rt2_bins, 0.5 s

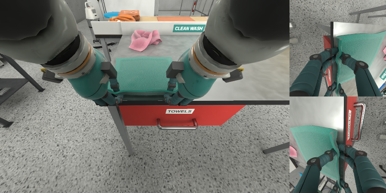R 387 -75 833, 44 10 -89, -89 0 -45, 0, tips 0 -10 147, 12 8 148, -12 8 148. L 384 82 832, 43 -10 -90, 90 0 43, 0, tips 0 9 147, 12 -6 148, -12 -6 148. Base. Head 0 48. Camera 187 0 1037, 67 0 -74, 0 -100 0

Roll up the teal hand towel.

0 136 127 132 126 200 126 254 128 128 128 128 128 128 128 128 128 137 128 132 127 199 130 255 128 128 128 128 128 128 128 128 128 128 128 128 128 128
